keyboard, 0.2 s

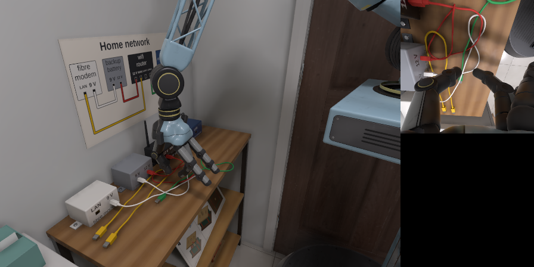R -89 406 600, 0 100 0, 91 -1 -41, 23, tips 0 -24 176, 30 125 157, 0 22 178, -30 122 159. Camera 483, -1 43 90, 100 2 0

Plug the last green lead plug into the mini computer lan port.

> a5 f8 s29 q6 j1
